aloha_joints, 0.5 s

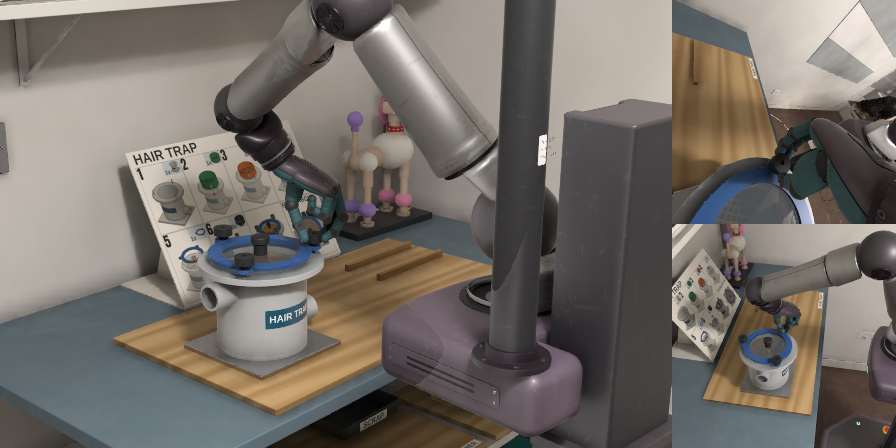R joints -45 37 -44 96 -4 79 129, 457 5 195, 1 -1 -100, -58 -81 0, 17, tips 5 30 123, 24 61 125, 6 64 125, -10 42 57, -22 42 51. Torso joints 729. Base. Camera -713 1014 685, 71 -64 -29, -67 -74 0
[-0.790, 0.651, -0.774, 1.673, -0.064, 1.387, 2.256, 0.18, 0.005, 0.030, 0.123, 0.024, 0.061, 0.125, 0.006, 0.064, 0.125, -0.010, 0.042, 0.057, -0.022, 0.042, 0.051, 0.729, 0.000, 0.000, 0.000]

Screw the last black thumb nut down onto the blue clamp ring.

[-0.733, 0.701, -0.789, 1.600, 0.051, 1.506, 2.370, 0.01, 0.027, 0.057, 0.113, 0.021, 0.050, 0.121, 0.006, 0.052, 0.120, -0.010, 0.042, 0.056, -0.022, 0.042, 0.051, 0.729, 0.000, 0.000, 0.000]
